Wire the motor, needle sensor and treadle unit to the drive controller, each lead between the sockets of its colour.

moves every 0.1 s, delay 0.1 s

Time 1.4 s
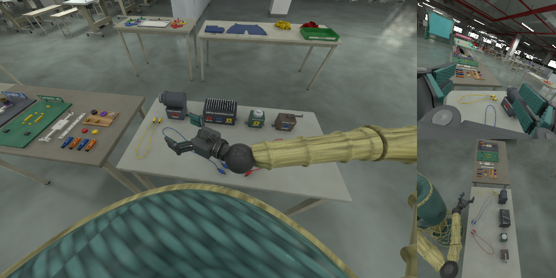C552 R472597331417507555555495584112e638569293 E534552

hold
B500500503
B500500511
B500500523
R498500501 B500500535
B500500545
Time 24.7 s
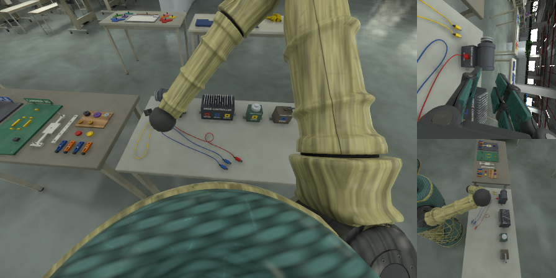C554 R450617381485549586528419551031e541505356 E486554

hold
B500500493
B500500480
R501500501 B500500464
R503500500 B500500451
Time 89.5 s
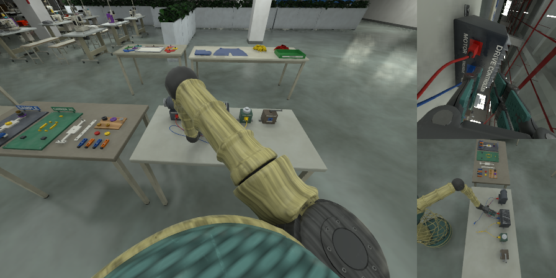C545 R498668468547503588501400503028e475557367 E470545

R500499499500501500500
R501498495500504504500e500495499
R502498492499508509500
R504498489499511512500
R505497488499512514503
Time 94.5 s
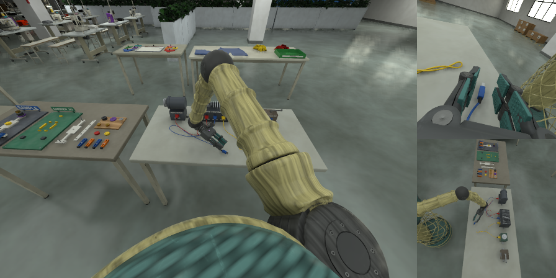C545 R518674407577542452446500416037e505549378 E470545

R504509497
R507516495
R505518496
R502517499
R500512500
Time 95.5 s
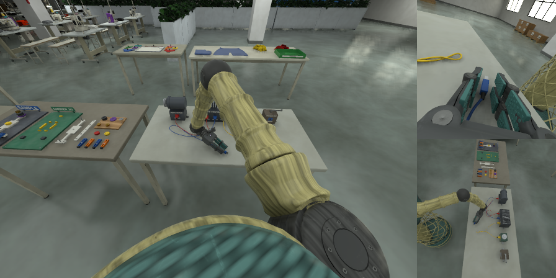C545 R520684405577542451446500416028e504556380 E470545

hold
hold
hold
hold
hold
R504491502498497501500
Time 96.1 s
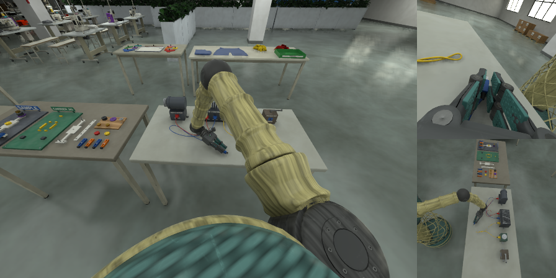C545 R520684405577542451446500416013e504556380 E470545

R508483504495493501500
R511482505493489502500
R512485505491486502500
R514487507489484501500
R517488508489484501500
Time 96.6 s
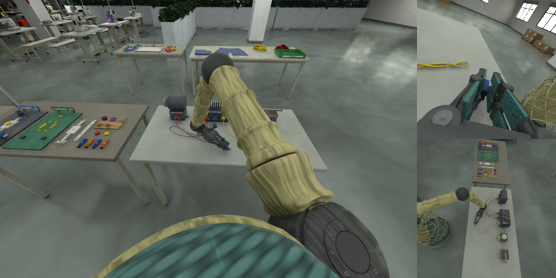C545 R524677408582540460460490409013e506550379 E470545

R519488509490485501500
R521488510490485500500
R523490510489484500500
R524491511489484500500
R525492512489485499500
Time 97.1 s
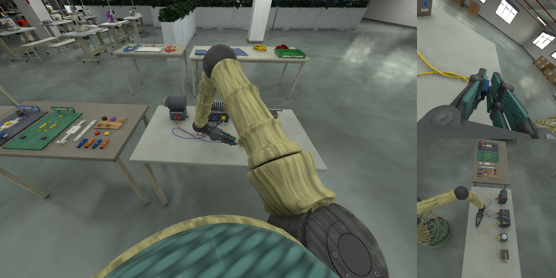C545 R535671413591535478488471405013e507544378 E470545

R527492512489485498500
R528493513489485498500
R529493514490485498500
R530494514489485497500
R531495515489484497500
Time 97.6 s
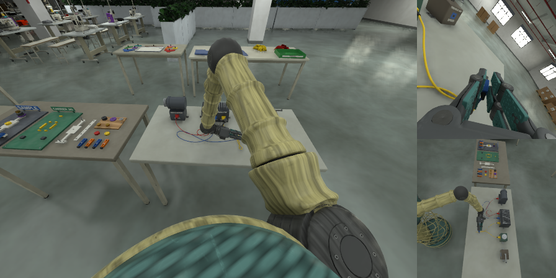C545 R550667420596529498513452413013e511540378 E470545

R532496515490485496500
R532496515490485496500
R533497516489485495500
R533498516490485495500
R533499516490485494500
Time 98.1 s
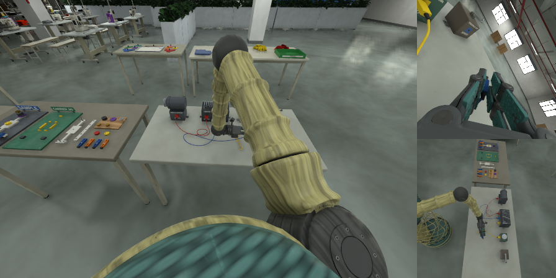C545 R568665429595524520531434432013e515538378 E470545

R532499517490485494500
R532500517490485493500
R532501516491485493500
R531502516491485493500
R530502516491486492500e500514504
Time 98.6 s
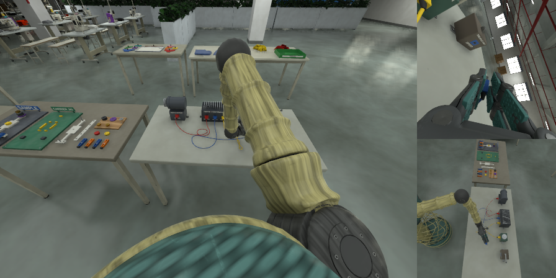C545 R587666439588518544538418458013e518542380 E470545

R529502516492486491500
R528503516492485491500
R527504515493485491500
R526505514493486490500
R523506515493486490500
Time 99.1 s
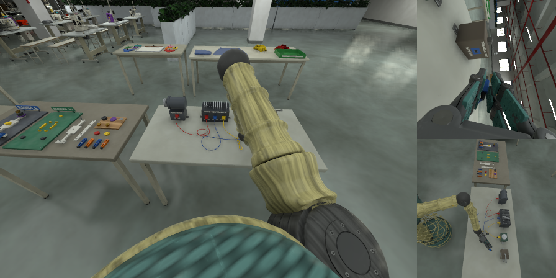C545 R601668447578513562532408479013e519550382 E470545

R520506514494485490500e502527505
R518507513495485489500e499529504
R515507512495486489500
R512508511495486488500
R510509510496486488500
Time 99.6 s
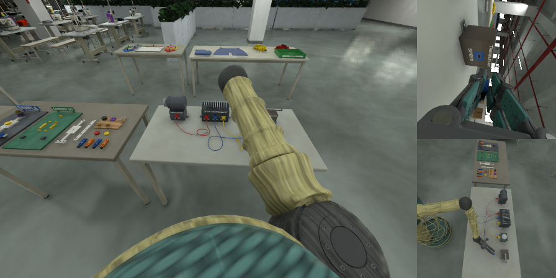C545 R612671455561507579516401496013e521564385 E470545

R506509509497489491500
R503509507498492493500
hold
R500501500
hold
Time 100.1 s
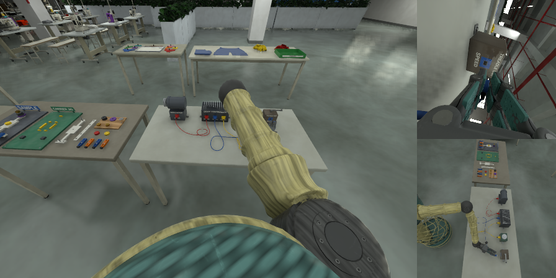C545 R616676459547503588500400503013e522576386 E470545

hold
hold
R496503507
R493506515500499500500
R494506517
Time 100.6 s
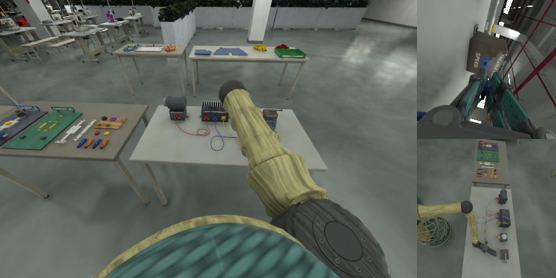C545 R615676460547503588500400503013e522577386 E470545

R496504515
R498502511
R499500508e497505501
R499499506
R499499506
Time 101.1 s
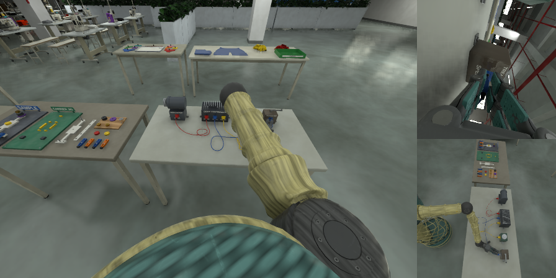C545 R613679468547503588500400503013e522580386 E470545

R500499505
R501499504
R500499503
hold
hold
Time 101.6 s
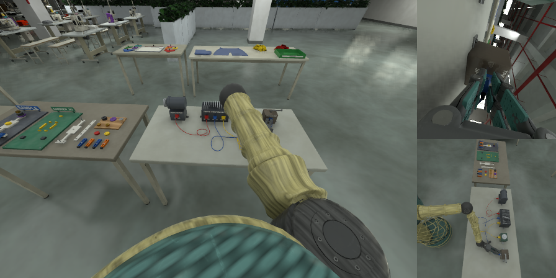C545 R613679470547503588500400503013e523581386 E470545

R500499507
R501499511
R501499512
R501499515
R501499513501499500500
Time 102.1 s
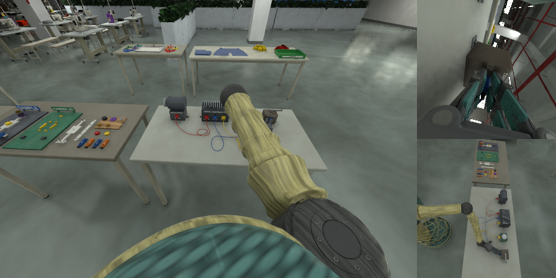C545 R614679473548503588501400503013e524581387 E470545

R500499510
R500499505
R499499501
R499499498
R499499497
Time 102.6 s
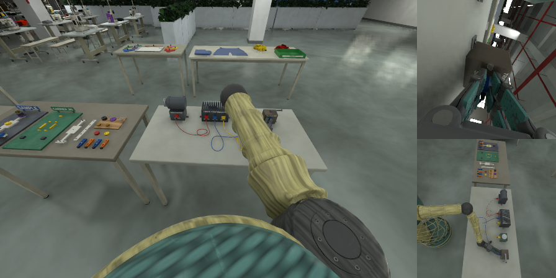C545 R614679472548502588501400502013e524581386 E470545

hold
R498499497
hold
hold
R498499498
R498499499500500500515e495501499
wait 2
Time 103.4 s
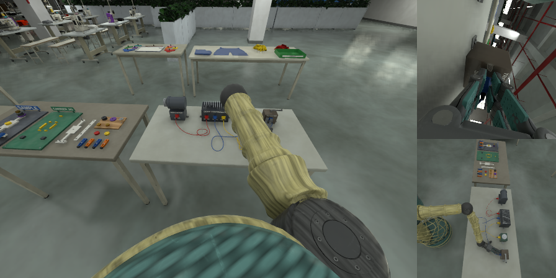C545 R614679472547503588501400503019e524581386 E470545

R500498500
R500499499
R496498494
R492497488
R489494483
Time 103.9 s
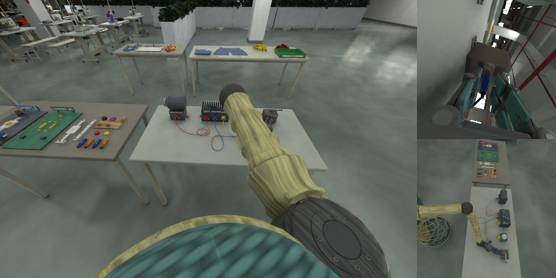C545 R612678470547502588501400502028e523580386 E470545

R489490481
R490478483e486477497
R493466485500500500540e485469496
R496455484500500500540e488460495
R497449482500500500540e489454493
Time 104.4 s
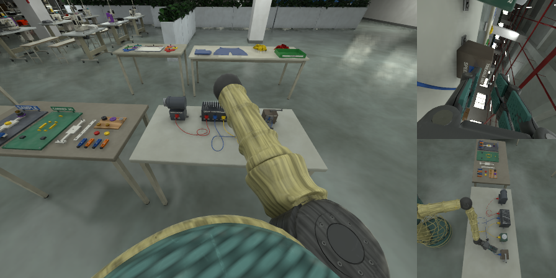C545 R608667461547503588501400503042e516570384 E470545

R499447481500500500540e489453491
R499451482501500500539e490457490
R499469489
R500489496
hold
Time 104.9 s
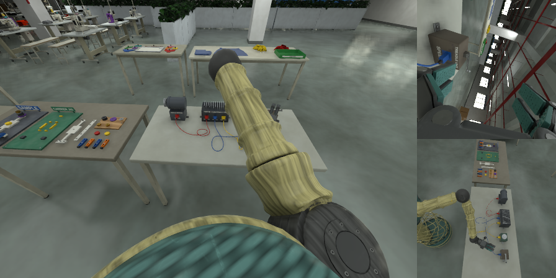C545 R607645453546503588501400503112e512549381 E470545

hold
hold
hold
R499498499
R499498500
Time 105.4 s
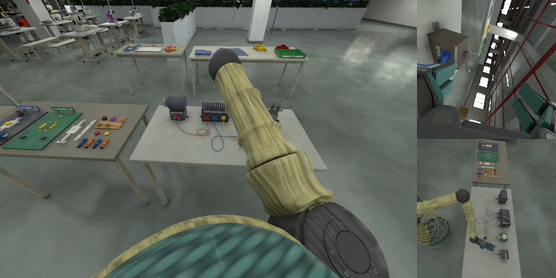C545 R607646453547502588501400502112e512549380 E470545

hold
R499499499
hold
hold
hold
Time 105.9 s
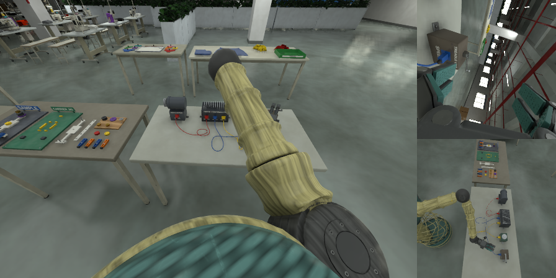C545 R607645453547502588501400502112e511548380 E470545

hold
hold
hold
hold
hold
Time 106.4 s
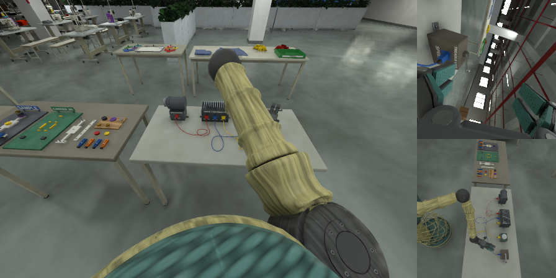C545 R607645453547502588501400502112e511548380 E470545

hold
hold
hold
hold
hold
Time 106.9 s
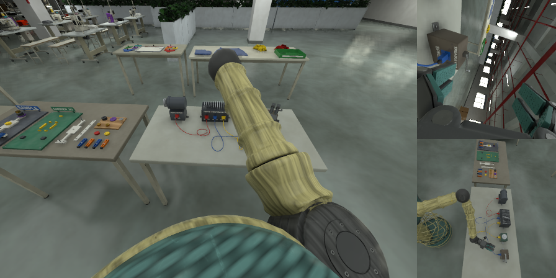C545 R607645453547502588501400502112e511548380 E470545

done
